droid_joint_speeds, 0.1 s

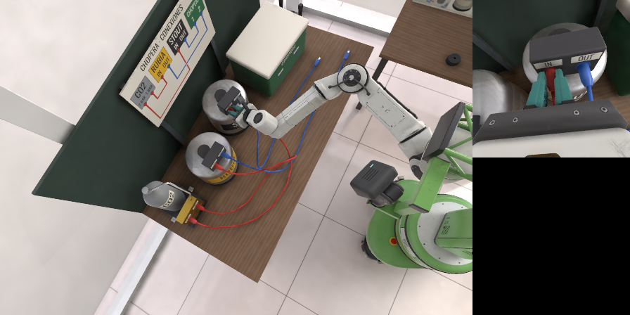R joints 28 99 -118 91 36 -57 -77, 1074 66 255, 80 -13 -58, -16 -99 0, 17. Torso joints 403. Base. Camera 626 428 1436, 27 -15 -95, -86 -49 -16

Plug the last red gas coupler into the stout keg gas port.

[0.01, 0.01, 0.01, -0.01, 0.00, 0.02, -0.01, 0.59, 0.000, 0.000, 0.000, 0.00]
